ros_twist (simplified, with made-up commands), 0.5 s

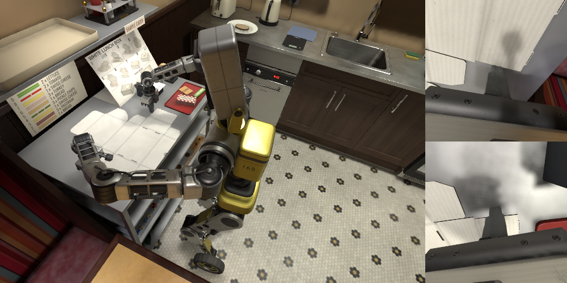R 527 -273 12, 0 0 -100, -2 -100 0, 0. L 570 182 13, 9 -1 -100, 2 100 -1, 0. Base. Camera -33 612 938, 14 -64 -75, -95 -30 9

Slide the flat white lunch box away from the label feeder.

right_twist: {linear: {x: -0.017, y: 0.004, z: 0.000}, angular: {x: 0.00, y: 0.00, z: 0.07}}
right_gripper: {position: 0.000}
left_twist: {linear: {x: -0.119, y: 0.012, z: 0.000}, angular: {x: 0.00, y: 0.01, z: 0.18}}
left_gripper: {position: 0.000}
cmd_vel: {linear: {x: 0.000, y: 0.000}, angular: {z: 0.000}}
